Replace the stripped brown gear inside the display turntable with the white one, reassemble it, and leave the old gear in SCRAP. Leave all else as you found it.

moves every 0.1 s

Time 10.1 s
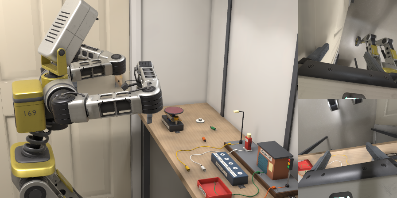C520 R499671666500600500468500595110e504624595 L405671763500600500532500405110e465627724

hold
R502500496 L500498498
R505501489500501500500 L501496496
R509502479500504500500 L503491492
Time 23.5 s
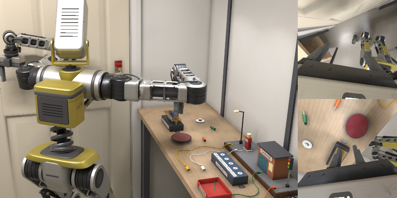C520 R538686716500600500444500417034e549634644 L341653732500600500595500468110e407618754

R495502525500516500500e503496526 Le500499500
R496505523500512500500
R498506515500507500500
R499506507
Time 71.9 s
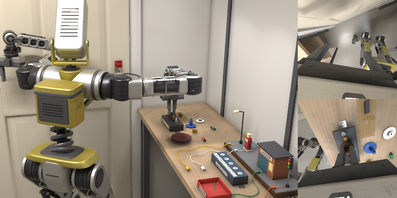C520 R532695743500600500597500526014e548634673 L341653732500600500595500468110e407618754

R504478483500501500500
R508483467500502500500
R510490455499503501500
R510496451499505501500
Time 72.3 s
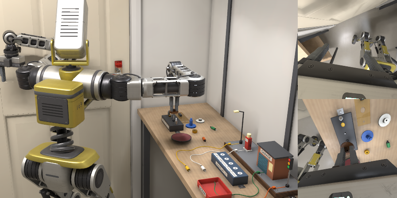C520 R534688730500600500597500524014e550633660 L341653732500600500595500468110e407618754

R511499449499506501500
R511500449498507501500
R511500449498508501500
R510500449498509501500
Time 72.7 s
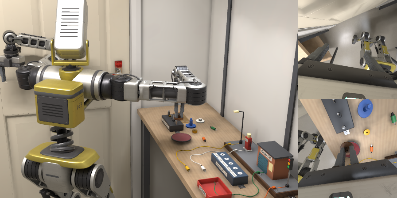C520 R539688708498600499599502513014e548634637 L341653732500600500595500468110e407618754

R510500449498509501500
R511500449498509501500e478502452
R511500449499509501500e474505454 Le500501501
R511500450499508501500
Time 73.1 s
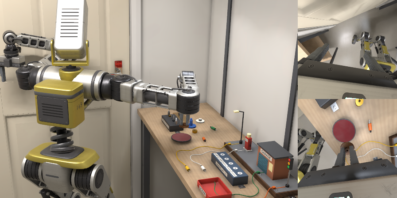C520 R544688685497600497600503499014e538635615 L341653732500600500595500468110e407618754

R510501450498508501500
R511501449498509501500
R511500449499509501500e465504467
R511500449499508502500e465504470
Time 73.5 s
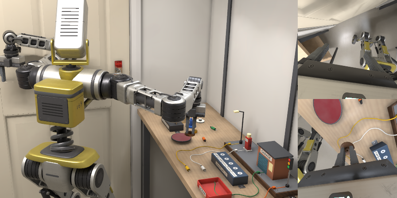C520 R548688663495600496599505486014e523635599 L341653732500600500595500468110e406618754

R511500449499508502500e467501476
R511499450498509501500e470499481
R510500450498509501500e471499483
R510501449499509501500e474498487
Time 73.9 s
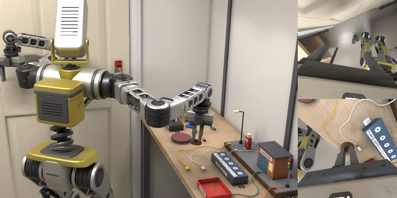C520 R553688641491600496596507473014e509636590 L341653732500600500595500468110e406618754

R511500449499509501500e478498490
R511499452499508501500e483498493
R508500464499506501500
R505500477499504500500
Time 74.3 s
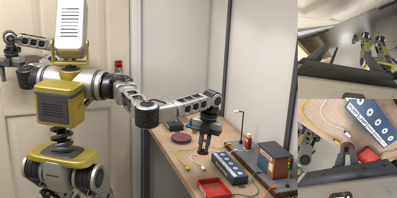C520 R557688621489599496592509462014e501635586 L341653732500600500595500468110e406619754

R503500483499503500500
R503500484
R505500484500502500500e498516500
R505500483499503500500e500550505
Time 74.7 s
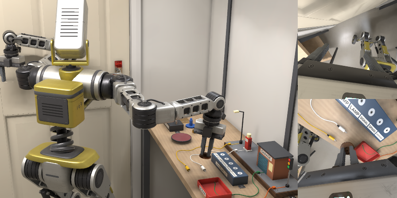C520 R558688614489599496591508459014e499637585 L341653732500600500595500468110e406618754

R506500477499504501500e504563512
R506501470500505502500e504538510
R507502466500505501500e502513504
R508506463499504500500e501506502
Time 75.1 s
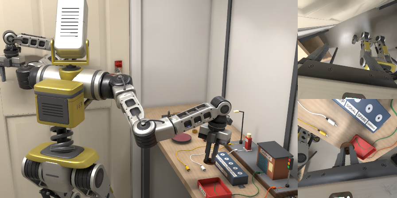C520 R561688602487599497588510453014e501654589 L341653732500600500595500468110e406619754

R507512463e501508503
R505517472499501500500e502512505
R503518482499501500500e503516507
R503515491e503515507
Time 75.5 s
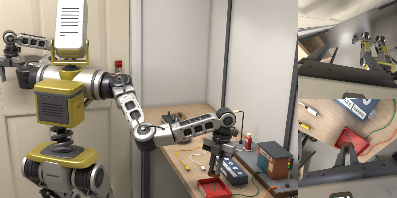C520 R563695589487599497586510450014e501659591 L341653732500600500595500468110e406618754

R502510497e502511505
R501505499e501506503
hold
hold
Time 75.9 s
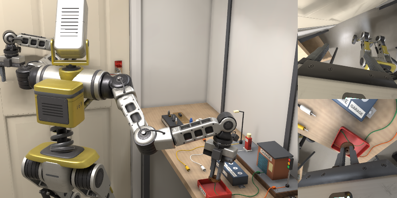C520 R564698588487599496586510450014e502662592 L341653732500600500595500468110e406618754

hold
R499508501500500502500e500498499
R499516501499500504500e500493497
R500519500e499490495
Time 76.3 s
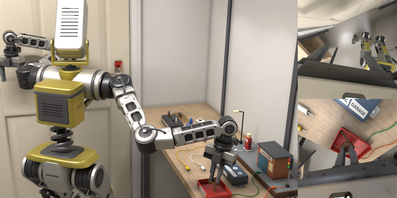C520 R564702589483598495586512450014e502661592 L341653732500600500595500468110e406619754

R500517500e497483492
R499513500e496483492
R499509500500501500516e498490496
R500505500e499497499
